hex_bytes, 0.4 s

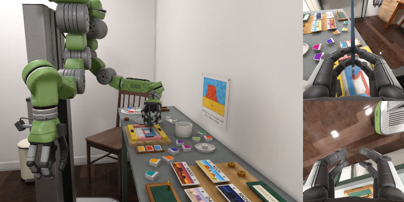R -275 317 583, 0 100 0, 16 0 99, 30, tips 18 -23 147, 18 22 146, -18 23 147, -18 -23 147. L -4 318 1070, -13 50 -86, -99 0 15, 3, tips 19 8 146, 18 -11 146, -18 -10 146, -18 9 146. Base. Camera 413, 0 20 98, 100 -1 0

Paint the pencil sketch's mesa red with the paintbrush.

800800800800800800C4780080080080080080080080080080080080073C8936B7800800800FFF800800800800800800800800800800800800800800800
